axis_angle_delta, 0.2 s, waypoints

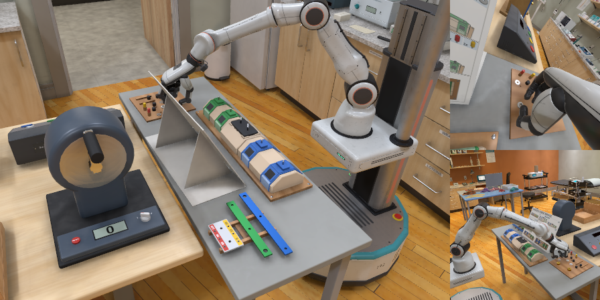R 702 -358 28, 0 1 -100, 94 -34 -1, 7, tips 24 47 155, 25 88 157, 9 61 105, -14 57 94, -30 56 84. Base. Camera 1108 1013 825, -34 -73 -59, -91 41 2

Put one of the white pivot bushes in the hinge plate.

position: 0.3 0.3 -1.3; rotation: -0.98 -0.22 -0.02 0.5; thumb: 0.0 -0.1 0.0; index: 0.0 0.0 0.0; middle: 0.0 0.0 0.0; ring: 0.0 0.0 0.0; little: 0.0 0.0 0.0
base: 0.0 0.0 0.0
